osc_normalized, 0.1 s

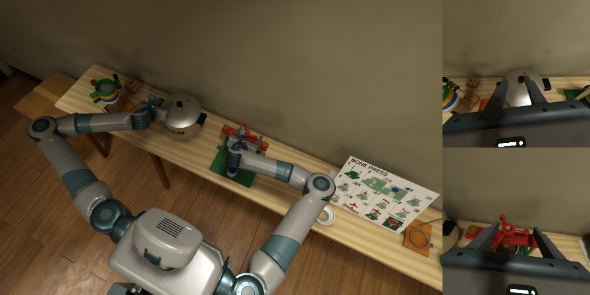R 711 -4 287, 82 1 -57, 2 -100 1, 96. L 645 423 346, 81 14 -58, 17 -99 0, 48. Base. Camera 44 -126 1411, 42 17 -89, 45 -89 5

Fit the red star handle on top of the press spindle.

[-0.036, 0.001, 0.081, 0.000, 0.000, 0.000, -0.50, 0.000, 0.000, 0.000, 0.000, 0.000, 0.000, 0.25, 0.000, 0.000, 0.000]
